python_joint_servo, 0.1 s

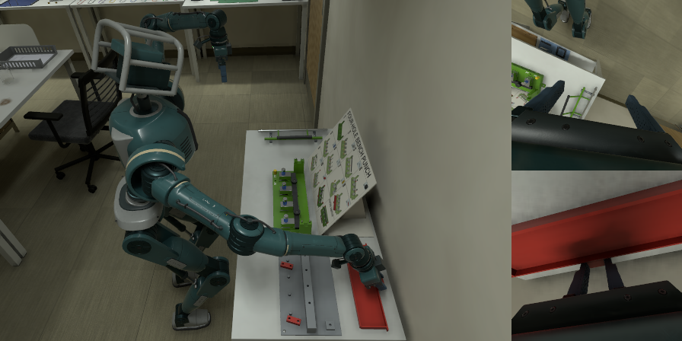R joints 78 48 -98 45 -91 40 -168, 662 -513 17, 53 -12 -84, 21 98 -1, 27. L joints 3 123 27 115 133 -99 36, 304 321 356, 0 0 -100, 0 100 0, 110. Torso joints 332. Base. Camera 217 -1004 1007, 11 73 -67, 98 -19 -4
right.servo_j([1.362, 0.842, -1.703, 0.777, -1.587, 0.700, -2.935])
right.gripper.move(0.027)
left.servo_j([0.056, 2.153, 0.469, 2.015, 2.328, -1.720, 0.631])
left.gripper.move(0.110)
torso.move(0.332)
base.move(0.000, 0.000, 0.000)

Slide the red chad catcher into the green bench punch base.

right.servo_j([1.380, 0.862, -1.711, 0.813, -1.606, 0.711, -2.904])
right.gripper.move(0.019)
left.servo_j([0.058, 2.152, 0.468, 2.016, 2.328, -1.721, 0.632])
